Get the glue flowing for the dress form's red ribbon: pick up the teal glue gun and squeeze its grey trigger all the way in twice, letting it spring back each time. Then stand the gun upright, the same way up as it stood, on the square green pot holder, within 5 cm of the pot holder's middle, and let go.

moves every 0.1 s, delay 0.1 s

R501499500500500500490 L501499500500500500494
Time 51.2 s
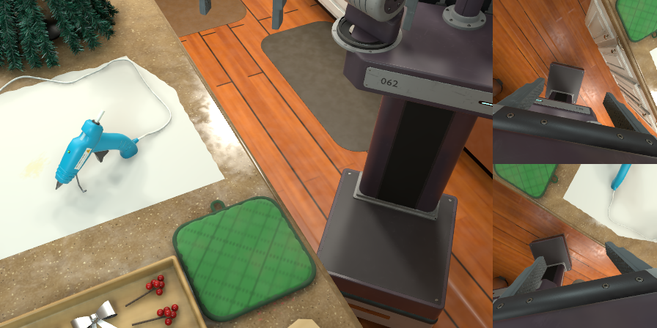C549 R497617430500600500406500533110e545565468 L572607405500600500406500534110e618573432

R493503497498502501500 L496502501500502503500
R480508492495504503480 L488507503499504508488
R468514488493506505500 L479512504498506512500
R461516485492507506490 L472514505498508515494
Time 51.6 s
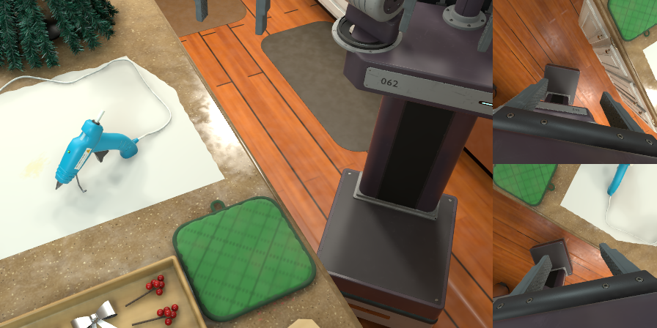C549 R490620427497600495407499538090e542567467 L567610405491600499408492538098e622570434

R457518483492507506500 L467516506498509517500
R456519483492507506500 L465517507498509517500
R457519483492507506500 L465517507498509518500
R457518483492507506500 L464517507498509518500
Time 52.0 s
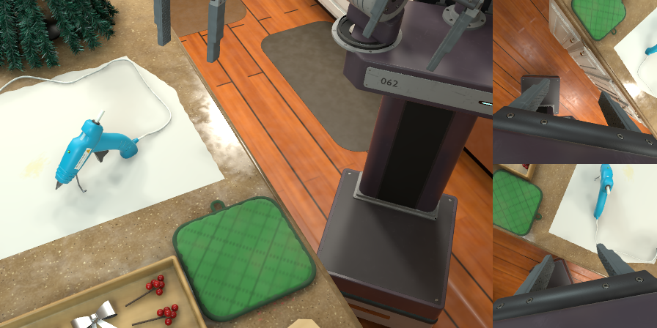C549 R472629420489598485412498547080e533571464 L552617408468595499418473550092e628567438

R457518483491507507500 L464517507498509518500
R457519483491508507500 L463518508498509518500
R457519482491508507500 L462518508498509518500
R457519482491508507500 L462518508498509518500
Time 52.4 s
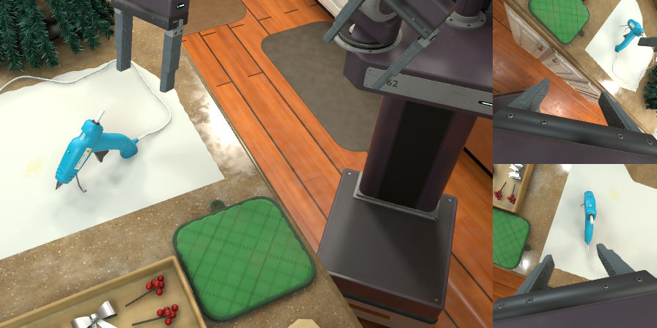C549 R454637412480595475418497557080e523578460 L536625410446584502434457561092e629566439

R458520483490509508500 L463517509498509518500
R461521483489510508500 L464516509498509517500
R470517486489509508500 L469514507498508515500
R480512490490508507500 L476511505498506512500
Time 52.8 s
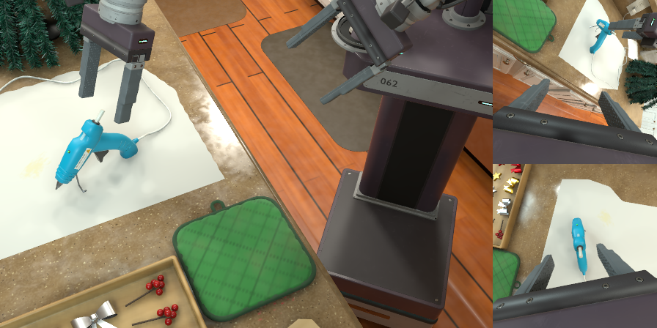C549 R438646405468588465426499567080e517584458 L520632413429571507453446570092e624569437

R491505495493505505500 L487506503499503508500
R498500499 L496502503499501504500
R501498500
L501498501500500501500
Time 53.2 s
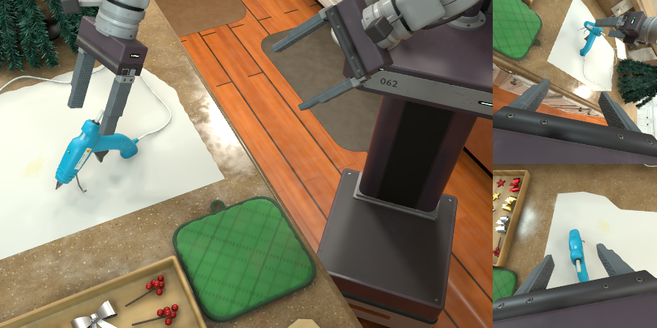C549 R435648403463584462429500570080e517583459 L517634414425566508459444572092e622570436

hold
hold
hold
hold
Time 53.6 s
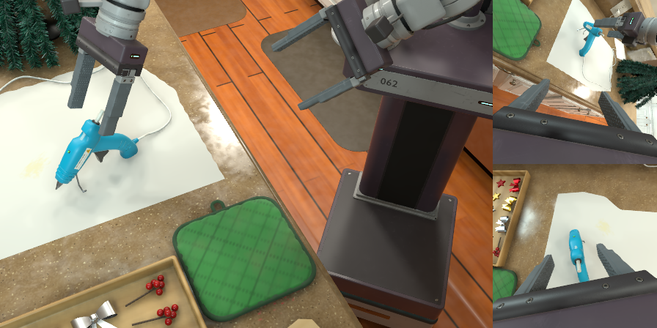C549 R435648403463584462429500570080e517583459 L517634414425565508459444572092e622570436

R502498501 L502499501
R503497501 L503498501
hold
L502499501
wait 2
R492515494
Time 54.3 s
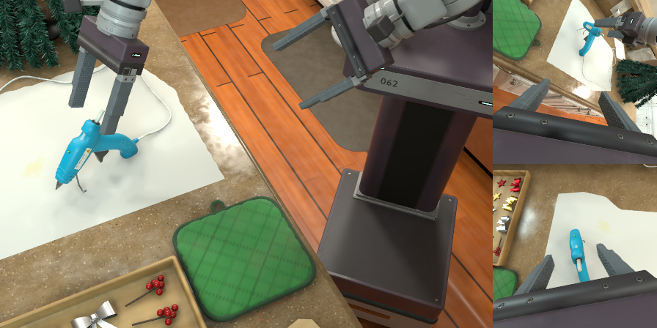C549 R436648403463584462429500570080e518583459 L517634414425565508459444572092e622569436

R484530488500501501486
R481536484
R483532485500501500476
R489522490
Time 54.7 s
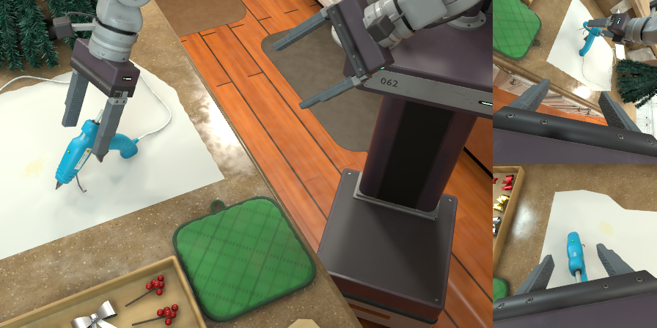C549 R429659398462585462429500571062e510594453 L517634414425565508459444572092e622569436

R495512495
R499503498
hold
R501499500
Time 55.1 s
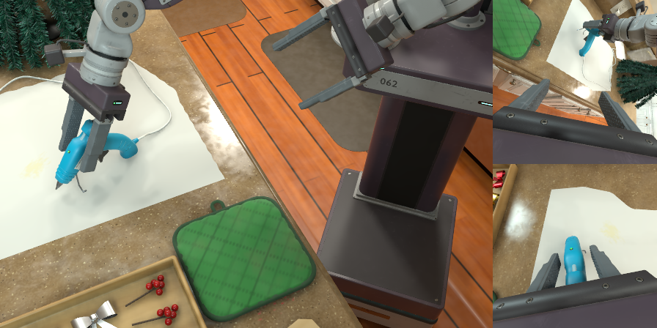C549 R427665396462585462429500571056e508598452 L517634414425565508459444572092e623569436

R501499500500500501460
R501499500500500501460
R501498501500500500460
R502499501500500500470
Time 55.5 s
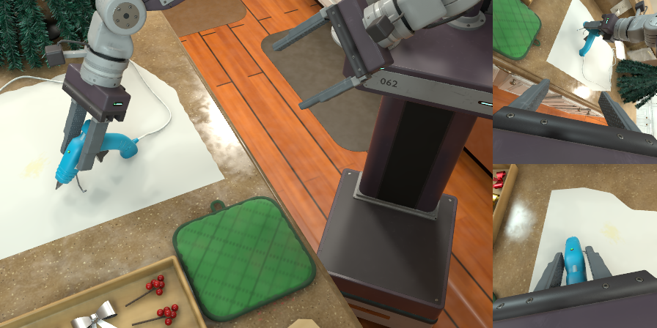C549 R427665396462584462429500571030e508598452 L517634414425565508459444572092e622569436

hold
hold
hold
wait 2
R505487502500498499500 L497501502500503504500
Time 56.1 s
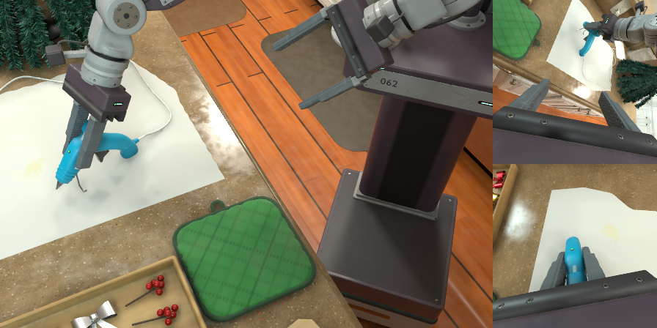C549 R427665396462584462429500571030e508598452 L517634414425565508459444572092e622569436

R510476504499495498500 L492504503499504507500
R519470507499491497500 L488506504499505509500
R528472511499488496500 L486507505499506511500
R535476515500488496500 L483508505499507513500
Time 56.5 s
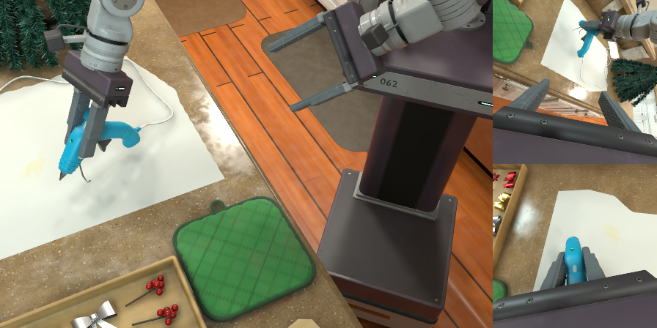C549 R432656398468585459423502564030e511591456 L513636415419558513470441575092e619572434

R538481516500488496500 L480509505498507514500
R539485516500489495500 L476510506498507515500
R540488516500489495500 L474511507498508516500
R541490517500489495500 L473510508498508516500
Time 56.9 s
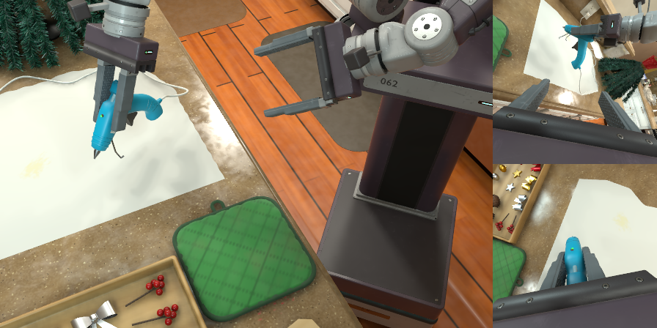C549 R447649404480586454414507551030e519580463 L503641418412542520489439579092e610579428

R541492517500488495500 L473509508498508516500
R536493515500489496500 L473508510498508517500
R528495512500491497500 L474507511499508516500
R516497507500495498500 L476505510499506513500
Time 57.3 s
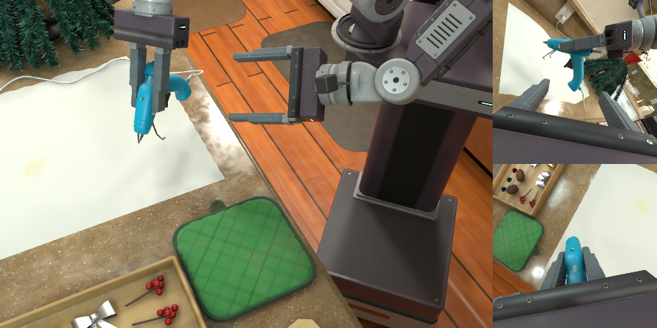C549 R461646411491587451408512538030e526574468 L491645421407523530512442581092e598593423

R507498503 L480503509499504509500
L489500506
L498499504500501502500
L502498502
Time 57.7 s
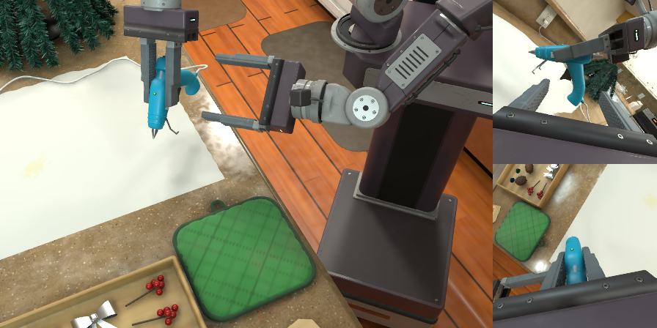C549 R464646412494587451407513535030e526573468 L484647423407514535522445581092e594600422

hold
hold
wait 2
R501499501 L501499500
hold
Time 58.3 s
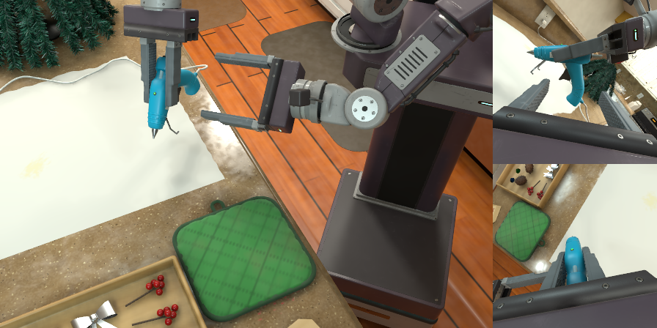C549 R464646412494587451407513535030e526573468 L484646423407513535523445580092e594601422

hold
L501499501
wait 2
L487501507500501502500
L472504514501502503500
L465506518501502503500
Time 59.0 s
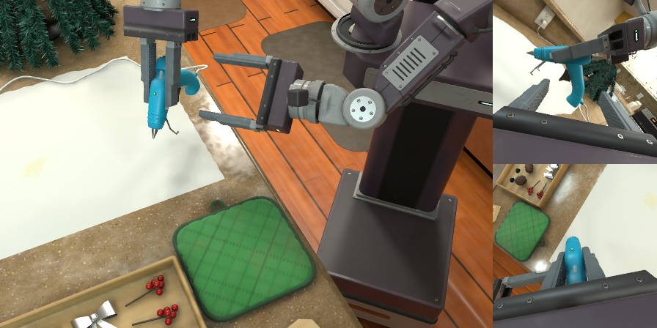C549 R464646412494587451407513535030e526573468 L480647425408512536525445580092e590607423

L467504516500500502494
L476502512
L486500507
L495499503
